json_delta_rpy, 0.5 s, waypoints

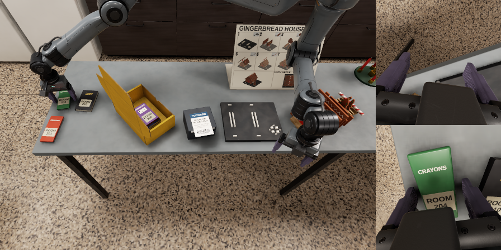R 493 -614 874, 0 0 -100, -69 73 0, 78. L 283 366 976, 0 0 -100, 0 -100 0, 94. Base. Camera 775 211 1678, -48 -26 -83, -52 85 3

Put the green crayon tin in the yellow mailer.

{"right": {"position": {"x": 0.0, "y": -0.3, "z": 0.4}, "rotation": {"roll": -0.1, "pitch": 0.0, "yaw": 0.0}, "grip": 0.68}, "left": {"position": {"x": -0.1, "y": 0.0, "z": 0.0}}}
